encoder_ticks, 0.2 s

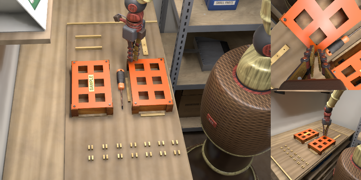R joints 46 11 35 100 0 34 -164, 381 -362 96, 0 0 -100, 88 47 0, 8. Torso joints 296. Base. Camera 978 623 1208, -35 -55 -75, -87 48 5
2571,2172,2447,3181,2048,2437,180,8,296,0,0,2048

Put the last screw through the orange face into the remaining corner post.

2572,2175,2448,3179,2048,2435,180,0,296,0,0,2048
